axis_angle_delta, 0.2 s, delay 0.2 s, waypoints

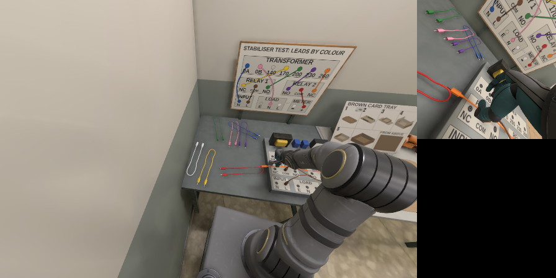R 475 -68 121, 0 -7 -100, 100 4 0, 13, tips 14 21 90, 14 57 92, 5 36 62. Base. Camera 13 178 765, 62 17 -77, 26 -97 0

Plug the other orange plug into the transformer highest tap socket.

position: -0.4 2.5 -2.5; rotation: 0.84 0.11 0.54 2.0; gripper: 1.4; thumb: 0.0 0.0 0.0; index: 0.0 0.0 0.0; middle: 0.0 0.0 0.0
base: 0.0 0.0 0.0
